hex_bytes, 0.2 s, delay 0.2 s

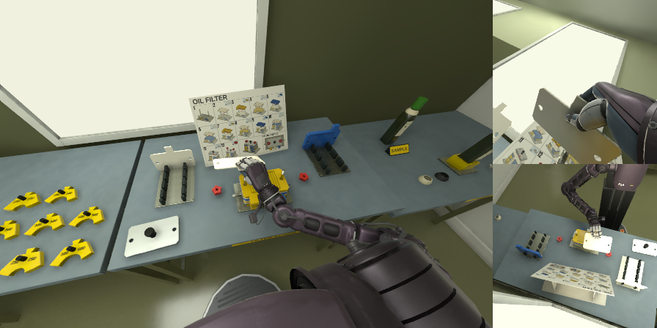R -22 416 341, -58 31 75, -17 -95 26, 0, tips 15 35 104, 18 46 105, 3 42 105, -11 40 101, -23 40 91. Base. Head -20 50. Camera 601, 0 77 64, 100 0 0

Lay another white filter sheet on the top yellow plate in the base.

73B7776C0686784711FFF800800800800800800800800800800800800800800800800800800800800
